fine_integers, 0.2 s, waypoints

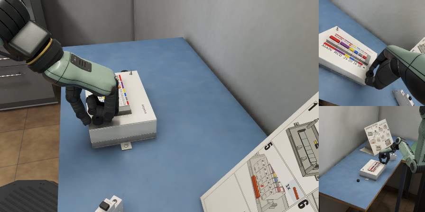R 134 -423 81, 0 0 -100, 62 -78 0, 14, tips 20 32 149, 21 77 151, 8 54 84, -14 51 74. Base. Camera -196 -732 451, 71 35 -61, 46 -89 3
13354,-42254,8146,29638,10321,-16,1421,1964,3206,14920,2116,7695,15064,842,5378,8433,-1379,5099,7392,0,0,0

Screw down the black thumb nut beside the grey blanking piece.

13331,-42240,8200,29612,10428,-27,579,98,3870,14928,3839,7006,15073,840,5372,8438,-1376,5096,7314,-11,0,0
